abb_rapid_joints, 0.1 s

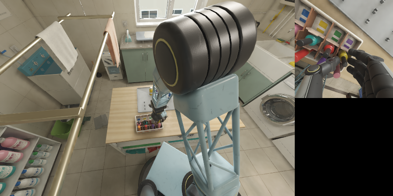R joints -67 30 -15 135 5 14 70, 360 345 81, 11 -4 -99, 93 -36 12, 21, tips 0 -23 176, 30 21 178, 0 21 178, -30 21 178. Torso joints 552. Base. Head 31 53. Camera 3 242 875, 51 31 -80, 51 -86 0
MoveAbsJ [-66.6,29.9,-15.4,135.3,4.8,13.7,69.7], vmax, fine, tool0;
g_MoveTo 21.5;
Set_thumb [0.0,-23.4,176.1];
Set_index [30.3,21.0,177.8];
Set_middle [0.0,21.4,178.2];
Set_ring [-30.3,20.7,177.8];
Set_torso [552.3];
Set_base [0.0,0.0,0.0];
Set_head [30.9,53.3];

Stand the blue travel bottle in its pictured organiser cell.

MoveAbsJ [-67.4,28.3,-16.3,135.3,4.4,15.3,69.9], vmax, fine, tool0;
g_MoveTo 23.6;
Set_thumb [0.0,-25.4,176.1];
Set_index [30.3,23.0,177.8];
Set_middle [0.0,22.2,178.4];
Set_ring [-30.3,22.7,177.8];
Set_base [0.1,0.0,0.0];
Set_head [30.8,53.3];
